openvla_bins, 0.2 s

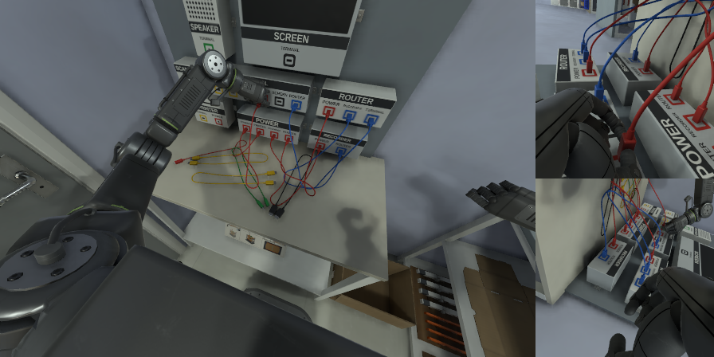R 494 35 402, 39 -39 83, -90 -34 27, 13, tips 15 22 90, 15 57 91, 6 36 62, -8 34 55, -18 33 50. L -25 -261 629, 23 -2 97, -93 -28 22, 2, tips 14 -28 90, 16 -49 92, 6 -38 52, -8 -36 47, -18 -35 43. Base. Head 21 52. Camera 1395, 0 -61 -79

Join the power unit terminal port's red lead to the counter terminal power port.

128 128 128 128 128 128 42 128 128 128 128 128 128 128 128 128 128 128 128 128 128 128 128 126 129 126 128 129 0 128 128 128 128 128 128 128 128 128 128 128 128 128 128 128 128 128 128 128 128
